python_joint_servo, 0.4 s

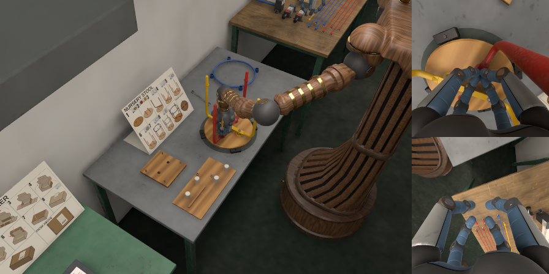R joints 83 87 -83 117 90 -98 98, 540 -487 388, 0 0 -100, 43 -90 0, 40, tips 0 -30 179, 30 0 179, 0 30 179, -29 0 178. L joints 63 81 -120 97 76 -62 -68, 614 416 61, -1 0 -100, 31 95 0, 6, tips 0 12 179, 13 -1 180, 3 -13 180, -12 -1 179. Torso joints 378. Base. Camera -42 1617 1579, 35 -55 -75, -84 -54 1
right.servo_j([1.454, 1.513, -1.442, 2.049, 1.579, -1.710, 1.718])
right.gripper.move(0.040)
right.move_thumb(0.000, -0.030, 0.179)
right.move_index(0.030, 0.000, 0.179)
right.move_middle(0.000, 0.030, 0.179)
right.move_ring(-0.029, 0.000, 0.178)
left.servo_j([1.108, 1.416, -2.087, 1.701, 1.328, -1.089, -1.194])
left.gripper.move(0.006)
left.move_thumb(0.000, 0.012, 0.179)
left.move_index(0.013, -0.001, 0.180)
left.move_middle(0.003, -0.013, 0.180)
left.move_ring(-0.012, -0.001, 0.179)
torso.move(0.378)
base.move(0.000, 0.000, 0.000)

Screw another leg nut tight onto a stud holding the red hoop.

right.move_middle(0.000, 0.030, 0.178)
left.servo_j([1.155, 1.329, -2.005, 1.705, 1.249, -1.184, -0.457])
left.gripper.move(0.005)
left.move_thumb(0.000, 0.013, 0.178)
left.move_index(0.012, -0.001, 0.179)
left.move_middle(0.001, -0.012, 0.179)
left.move_ring(-0.012, 0.000, 0.179)
